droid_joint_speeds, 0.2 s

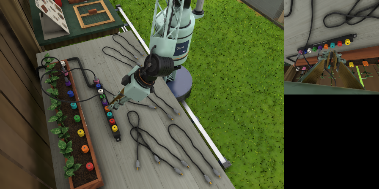R joints 37 42 99 -55 46 122, 577 -663 126, -26 -54 -80, 89 -46 2, 13. Torso joints 49. Camera 1154 -759 930, -57 24 -79, 40 92 0

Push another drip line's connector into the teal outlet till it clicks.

[-0.04, 0.09, 0.04, -0.33, 0.05, 0.26, 1.00, 0.000]
